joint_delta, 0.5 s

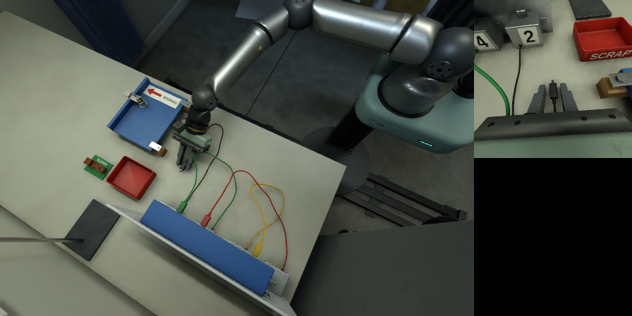R joints 96 91 76 81 115 -28 -31, 532 -518 17, 77 -2 -63, -2 -100 0, 26. Torso joints 532. Camera 645 -222 733, -28 -20 -94, -48 88 -5

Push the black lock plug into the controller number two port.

R506491510502507487498474
